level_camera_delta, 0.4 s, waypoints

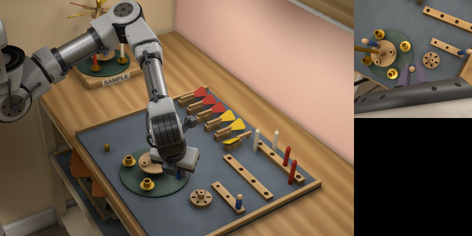R 25 871 924, 15 91 38, 94 -1 -35, 15. Base. Camera 973, 1 60 80, 100 -2 0

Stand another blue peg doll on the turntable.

R422487543501514501485 B500500500
